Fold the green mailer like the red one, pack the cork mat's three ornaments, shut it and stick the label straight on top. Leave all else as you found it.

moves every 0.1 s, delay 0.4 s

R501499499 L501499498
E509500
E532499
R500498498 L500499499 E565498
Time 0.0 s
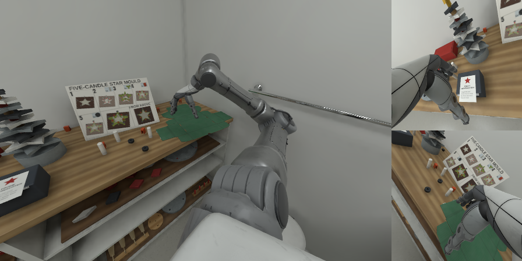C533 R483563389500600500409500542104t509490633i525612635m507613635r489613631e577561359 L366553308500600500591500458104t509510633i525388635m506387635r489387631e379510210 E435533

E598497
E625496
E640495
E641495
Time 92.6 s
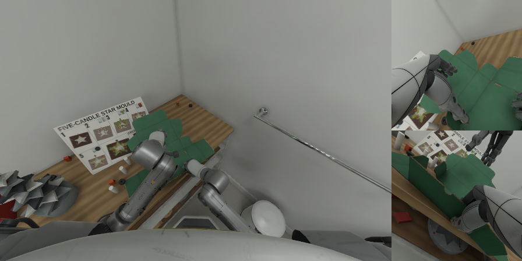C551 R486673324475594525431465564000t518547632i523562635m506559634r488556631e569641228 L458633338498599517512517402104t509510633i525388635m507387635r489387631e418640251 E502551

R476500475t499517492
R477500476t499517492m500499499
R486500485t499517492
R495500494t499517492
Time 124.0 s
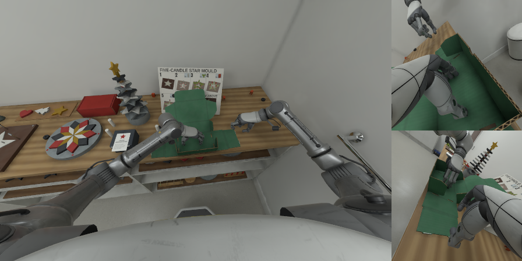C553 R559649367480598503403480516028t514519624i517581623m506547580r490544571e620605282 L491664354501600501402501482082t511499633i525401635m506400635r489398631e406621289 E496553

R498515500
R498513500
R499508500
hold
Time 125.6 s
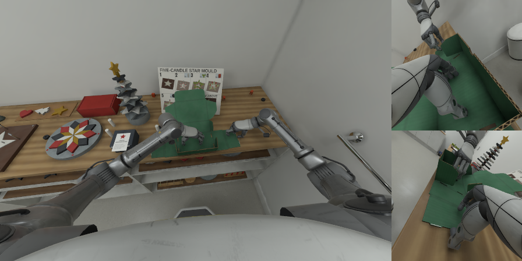C553 R555666368480598502403480512030t514518622i516583624m506547580r490544572e613611284 L491664354501600501402501482082t511499633i525401635m506400635r489398631e406621289 E496553

R492482499
R489481498t501507499
R485481498t502509499
R482482497t502511499
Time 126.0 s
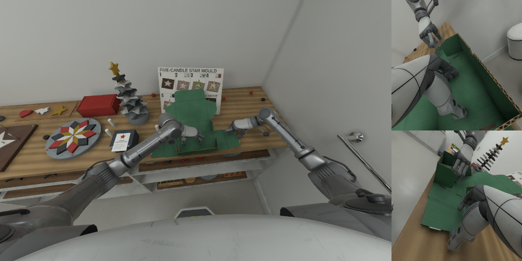C553 R554663367480598503403480512034t514515623i516583624m506547580r490544572e613611284 L491664353501600501402501482082t510499633i525401635m506400635r489398631e406621288 E496553

R479484497t502513498
R481488497t503515498
R498498499t503516498
R518508503t502513499
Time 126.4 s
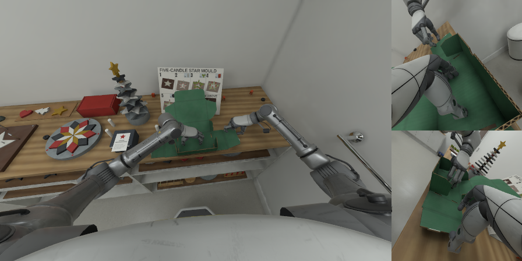C553 R550656367480598503403480512037t513512623i516583624m506547580r490544572e614609285 L491664354501600501402501482082t510499633i525402635m506400635r489398631e406621288 E496553

R526518504500500504500
R524524503501500507500t501504500
R515527502501500508500t500501500
R506525501501500508500t500498501
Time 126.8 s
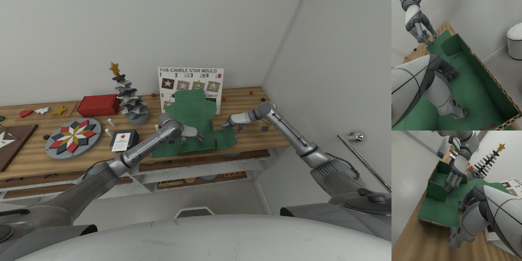C553 R548651366480598503403480512026t515522621i516583624m506547580r490544572e615608286 L491664354501600501402501483082t511499633i525401635m506400635r489398631e407621289 E496553

R498515500501500506500t499496501
R492506499501500503500t499496501
R486501498500500501500
R481498497t500501500
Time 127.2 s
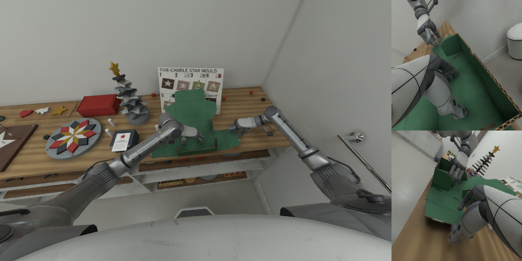C553 R556661368471596503405471511022t516526621i516583624m506547580r490544572e614610283 L491664354501600501402501483082t511499633i525401635m506400635r489398631e406621289 E496553

R484492497500500497500t501505500
R488486498499500495500t502511500
R487480498499500493500t503516499
R483476497499500492500t503518499
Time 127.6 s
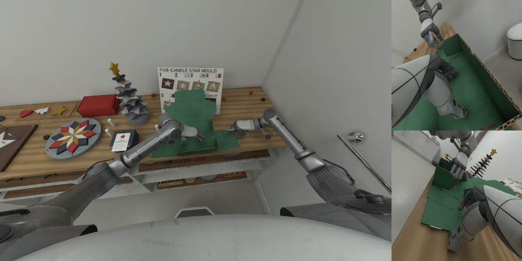C553 R553664367467594504407466511036t514513622i516583624m506547580r490544572e612613282 L491664354501600501402501482082t510499633i525401635m506400635r489398631e406621288 E496553

R477472496499500494500t503520498
R472470496499500497500t502512502
R470472495t501510502i501495499m500500499r500500499
R469474496t500505502i501494499m500500497r500500497
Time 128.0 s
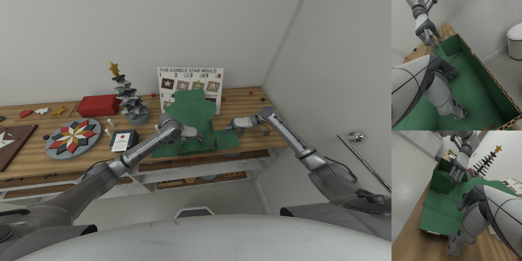C553 R550658367475597504404475511040t513509623i516583624m506547580r490544572e613611283 L491664354501600501402501482082t510500633i525402635m506401635r489398631e406621288 E496553

R468476495500500502500t500505499i501494498m500500496
R467479495500500503500t500506498i500495499r500500497
R465484494500500504500t500507497i500495499m501500497r500500497
R463488494500500505500t500506497m501500497r500500497
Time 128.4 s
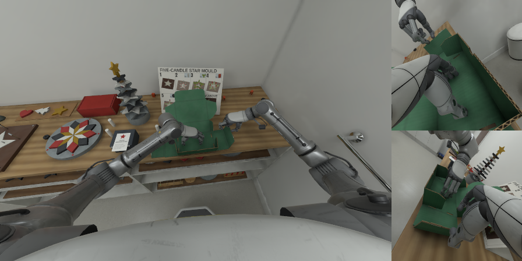C553 R540645365480598503403480511028t514520624i517580623m506547579r490544571e614608287 L491664354501600501402501483082t511499633i525401635m506400635r489398631e406620289 E496553

R462494494501500505500t500505498i500497500r500501498
R462500495501500505500t500504499i500497500m500500499
R464506495501500505500t500503500
R470508495500501504500t500503500i500498500m500500501
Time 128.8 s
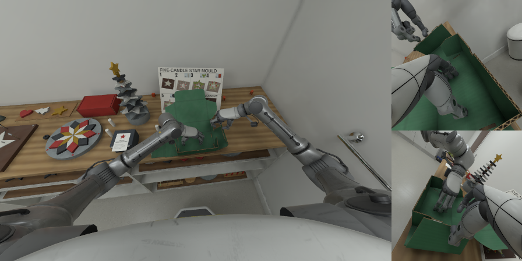C553 R526637363476597503404476511020t515524622i518573622m507547575r490544567e610609290 L491664354501600501402501483082t511499633i525401635m506400635r489398631e406621289 E496553

R495499499500501501500t500501501i500500501m500500502r500500502e495505498
R522488503500500498500t499499501i499504502m500500505r500499504
R538484507500500496500t499493501i499509501m499500506r500499505
R543485508499500494500t499498501i499504501
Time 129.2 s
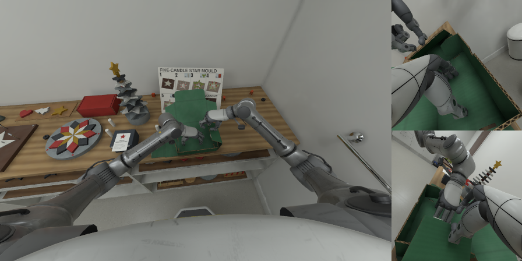C553 R510638361470595504405470511014t516528621i518570622m507547573r490545565e602614292 L491664354501600501402501483082t511499633i525401635m506400635r489398631e407621289 E496553

R545487508499499493500t499495500i499504500m500500502
R546489508499498493500
R547494507499496493500t499494500i499505500
R548500505499493494500t500499500i500501500
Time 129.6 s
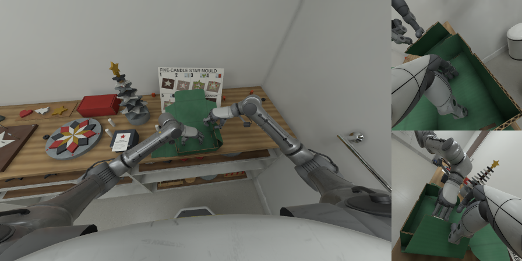C553 R520633362473596504404473512019t516526622i517576623m507547579r490544570e606612292 L491664354501600501402501483082t511499633i525401635m506400635r489398631e406620289 E496553

R549503503500491495500t500497500i500504500
R548505502500490495500t500499500i500502500
R548506502499490494500t499495502i499505502
R545505502499490494500t499495503i499505504
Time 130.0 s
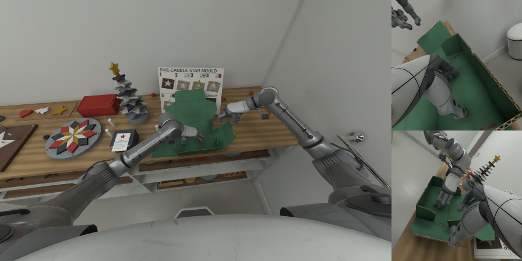C553 R540630365483598502402483508026t515521622i517580623m507547580r490544571e616602292 L491664354501600501402501483082t511499633i525401635m506400635r489398631e406621289 E496553

R527503501
R509501500500498499500t499498502
R499500500500499499500
hold
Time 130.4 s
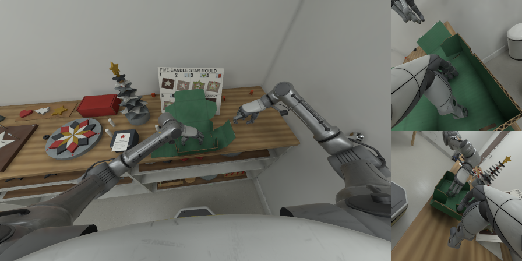C553 R562632366489599500401489493031t514518623i516584625m507547580r490544571e623594291 L491664354501600501402501483082t511499633i525401635m506400635r489398631e406621289 E496553

hold
R499500500t499497502i501504503m500500504r500500502
Rt498491506i503512507m499501521r499498514
Rt496482508i504516508m498523545r498511542
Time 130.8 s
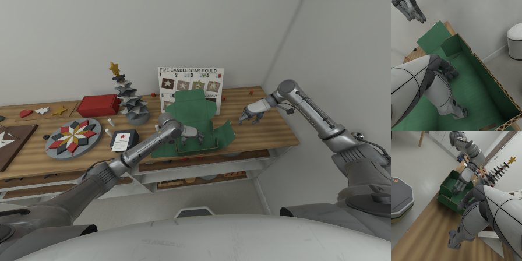C553 R566633366491600500401491489035t514515626i516587627m507547580r490544571e625592292 L491664354501600501402501483082t510499633i525401635m506400635r489398631e406621289 E496553

Rt496481505i506520504m499558548r497542556
Rt498485500i506512500m501561530r499568542
Ri505507499r501550518
Rm501516500r502525501
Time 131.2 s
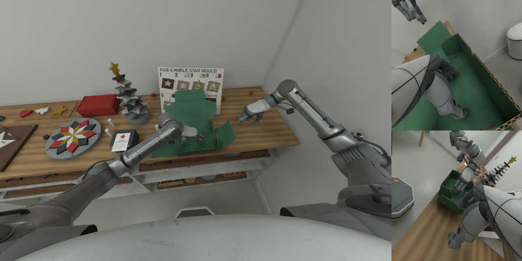C553 R566633366492600500401492489042t513512629i517592631m507546588r489542575e625592292 L491664354501600501402501483082t510499633i525401635m506400635r489398631e406621288 E496553

Rt500498500r501512498
hold
L497511498
Rr500501500 L497502498
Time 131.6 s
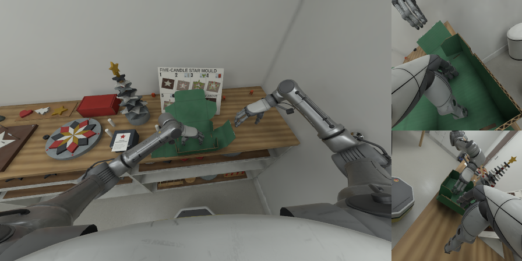C553 R566633366492600500401492489103t509491633i524612635m506609635r488604633e625592292 L491664354501600501402501483082t510499633i525401635m506400635r489398631e406621288 E496553

L497491498t500493501i500503500m500501501r500508500
L496479499t501482500i500511500m501505500
L494469499t502469498i499518500m500509500
L492468498t503461493i499523498m500513499r500504500
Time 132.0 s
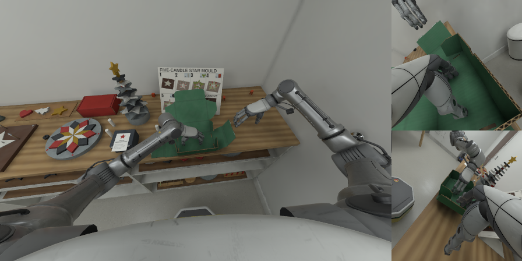C553 R566633366492600500401492489104t509490633i525613635m507612636r488613631e625592292 L491664353501600501402501483082t511499633i525401635m506400635r489398631e406620288 E496553

L492469499t499509500i501498500m500501500e495491508
L490471502499501500500t497518501i501493500m501500500r500505500e495490509
L488473505t497518503i501495501m500501501r500507500
L485475508498502499500t500499500i500506500m500508500r500510500
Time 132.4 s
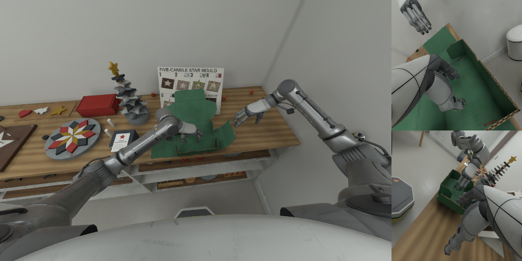C553 R566632365492600499401491489104t509490633i525613635m506612636r488613631e625592290 L489655352500600501402500482048t514475633i524415635m506406635r489406631e404618289 E496553

L482478511497503498500t501492500i500510500m500510500r500511500
L478484515496504498500t502490500i500510500m500511500r500511500
L477488517496504498500t501497500i500505500m500511500r500505500
L476491518496504498500t500498500i500504500m500505500r500504500
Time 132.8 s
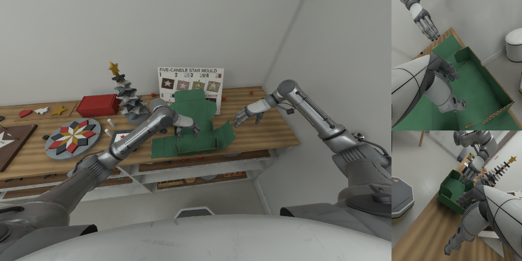C553 R566633365491600499401491489104t509490633i525613635m507612636r488613631e625592290 L485643354500600500401500484055t513484634i525414636m507410635r489413631e401614292 E496553

L477493519496505498500i500501500
L478495518496505498500t501485497i499509498m500503499
L486497510t500499500i500501500m500502500
Lt500499500i500501500m500501500
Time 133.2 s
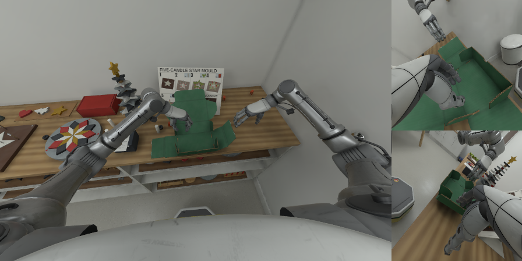C553 R566633365492600499401492489104t509490633i525613635m507612636r488613631e625592290 L476636361503600494401502489035t514475634i525425636m507424635r489424631e396607298 E496553

Lt499505502i501496501m500500501
L499499499500500500500
R499499498 L495498502499501500500t500501500m500501500
R499499498 L491498506499502499500
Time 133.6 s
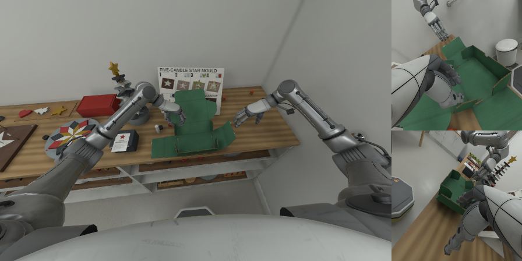C554 R567633365492600499401492489104t509490633i525613635m506612636r488613631e625592290 L470635366505599489400504494025t515469633i524429635m507426635r489426631e395602302 E496553

L489503508498502499500
L489511507498502499500
L493516504
L497517501
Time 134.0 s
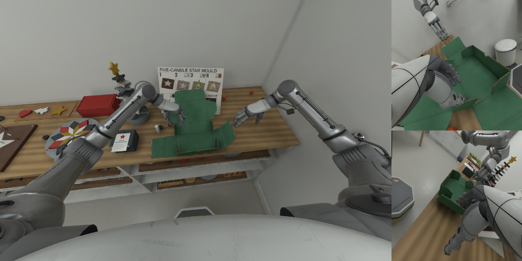C553 R566633365492600499401492489104t509490633i525613635m507612636r488613631e625592290 L468634367505599488400504495030t515472634i525427635m507426636r489426631e395601303 E496553

L499517499
L499518499
L499518499
L499517498
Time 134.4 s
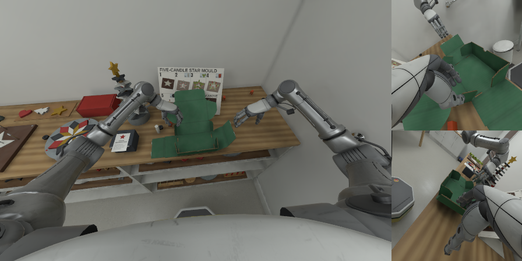C553 R566633365492600499401492489104t509490633i525613635m507612636r488613631e625592290 L465639370506599486400506498030t515472634i525427635m507426635r489426631e396600304 E496553

L499512498
hold
hold
Li500501500m500501500r500501500
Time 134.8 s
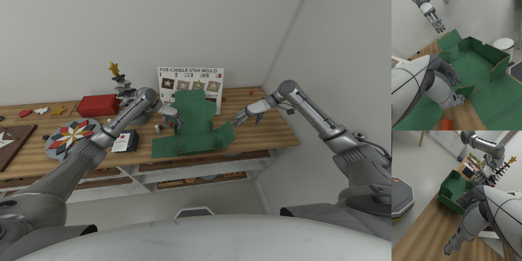C553 R566633365492600499401492489104t509490633i525613635m507612636r488613631e625592290 L465646370506599486400505498030t515472634i525427635m507426635r489426631e397603303 E496553

Lr500503500
Lt500493499i499504499m500502499
Lt500500501i500501500m500501500r499500500
Lt500498500i500501500m500502500r499500500
Lt500492498i500505499m500503500
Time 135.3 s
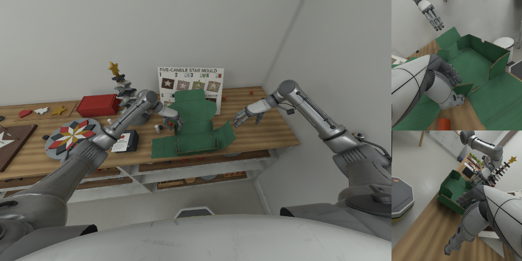C553 R566633365492600499401492489104t509490633i525613635m507612636r488613631e625592290 L465650370506599486400505498029t515472634i525427635m506427635r489426631e398604302 E496553

Lt500499500i500501500m500501500
Lt500498500i500502500m500503500r500504500
Lt500495499i500503500
Lt500502500i500499500m500500501r501500500
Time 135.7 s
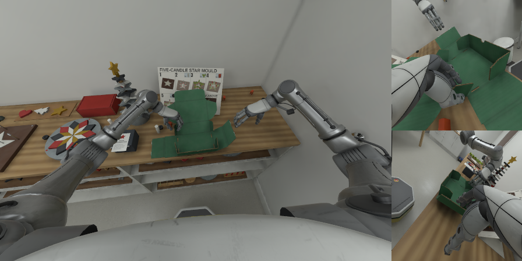C553 R566633365492600499401492489104t509490633i525613635m507612636r488613631e625592290 L465650370506599486400505497026t515470634i525429635m506428635r488428631e398604302 E496553

Lt499500500i499500500m500501500r500502500
Lt500491498i499505499m500504499r500504500
Lt500500501i500501501m500503500r500502500
Lt500500501i501502501m500502500r500502500
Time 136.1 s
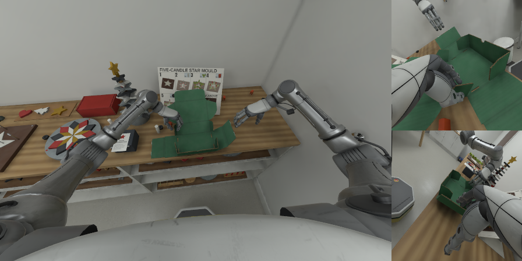C553 R566633365492600499401492489104t509490633i525613635m507612636r488613631e625592290 L465650370506599486400505497017t516466634i525432635m506432635r488431631e398604302 E496553

Lt500492498i500505499m500503499
Lt500502501i500501500m500501500
Lt500499500i500502500r500502500
Lt500492497i499506498m500503499r500503500
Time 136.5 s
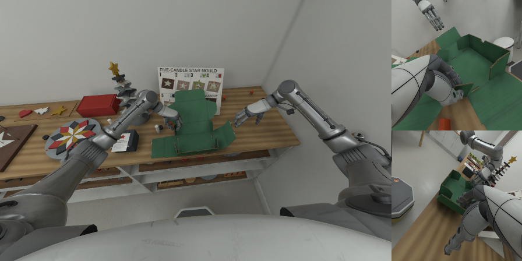C553 R566633365492600499401492489104t509490633i525613635m506612636r488613631e625592290 L465650370506599486400505497010t517461633i524435635m506435635r488434631e398604302 E496553

Lt500500501i500502500m500502500r500502500
Lt500497499i500502499r500502500
Lt501488496i499507498m500503499r500505500
Lt502478491i498512495m500506497r500501500
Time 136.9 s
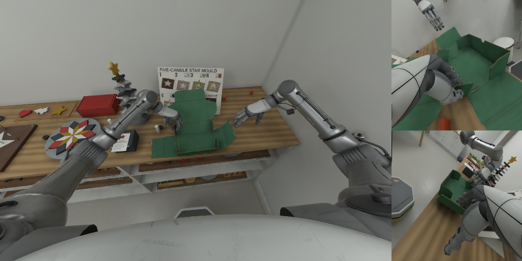C553 R566633365492600499401492489104t509490633i525613635m507612636r488613631e625592290 L465650370506599486400505497009t517462634i525436635m506436635r488435631e398604302 E496553

Lt502480491i498512495m500506497r500504500
Lt503473487i497518492m499508497r500503500
Lt503473485i497519491
L500499496505500501500t503472486i498520491r500506498
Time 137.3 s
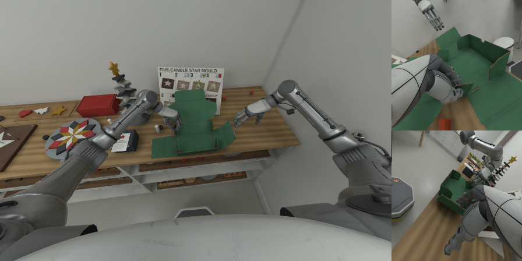C553 R566633365492600499401492489104t509490633i525613635m507612636r488613631e625592290 L465650370506599486400505497001t517457633i524440634m506438635r488438631e398604302 E496553

L501499491510499502500t502473486i502521491r500506498
R499498498 L501500488513499502500t502473486i500522490m500507496
L501500487514500502500t502472485i494519491
L501501488514500502500t502472485i496520490r501506497
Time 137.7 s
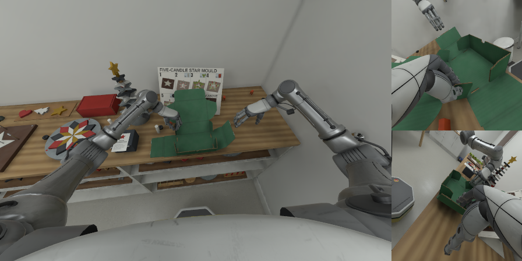C553 R566633365492600499401492489104t509490633i525613635m507612636r488613631e625592290 L465650370506599486400505497000t518454632i519440634m506441634r488442632e398604302 E496553

L501502489514499502500t502472485i498521490r501505498
L501502489514499501500t502473485m500506497r500503499
L501502489514499501500t502472486
L502503488514499502500t501473486
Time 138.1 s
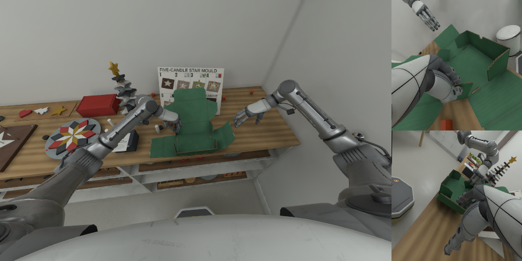C553 R566633364492600499401491489104t509490633i525613635m507612636r488613631e625592290 L466650368503600501400503497000t518454632i524441635m506441634r488443631e393608294 E496553

L502504488514500502500t501473486
L502504489514500502500t501473486r501503498
L501505490514499502500t501473486
L502505490514499501500t501473486
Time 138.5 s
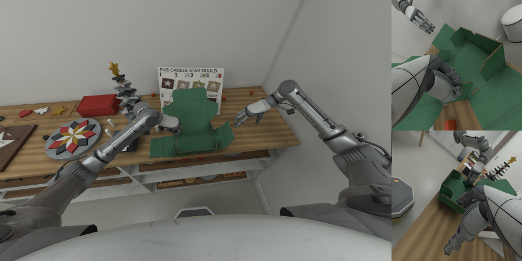C553 R567633365492600499401491489104t509490633i525613635m507612636r488613631e625592290 L466651364500597524400501496000t518454632i524440635m506442634r488444631e389613284 E496553

L501506490514500501500t501473486r500505498
L501506491514500502500t501473486
L501507491514499502500t501473486
L501505493510499501500t501473486
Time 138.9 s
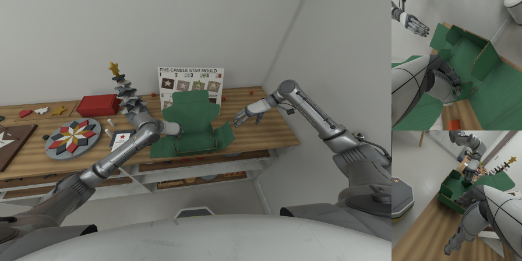C553 R567633365492600499401491489104t509490633i525613635m507612636r488613631e625592290 L467652360497590543400499495000t518454632i524440635m506442634r489444631e389619274 E496553

Lt501473486
Lt500473486
Lt500473486
Lt500473486i496522489
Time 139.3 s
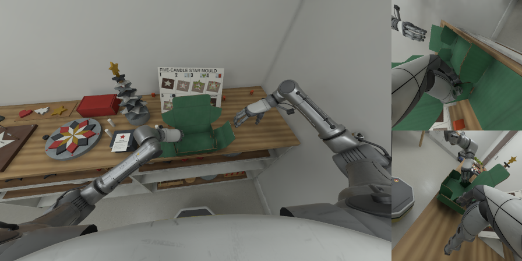C553 R567633365492600499401492489104t509490633i525613635m507612636r488613631e625592290 L468655358495580560400498494000t518454632i524440635m506442634r489444631e391626262 E496553

Lt500473486
L499499499t500473486
R499498497 L498499499t500473486i495521489
Lt500473486m500505498
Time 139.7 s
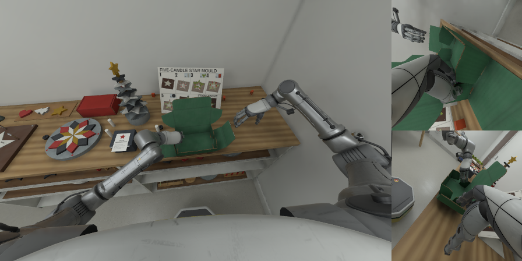C553 R566633365492600499401492489104t509490633i525613635m507612636r488613631e625592290 L468655357495577563400498494000t518454632i524440635m506442634r489444631e391627260 E496553

R500499498 Lt500473486
Lt500473486
Lt500473486i499522489r500504498
R499505499t500503501i500497501m500498500r500497500 Lt500473486
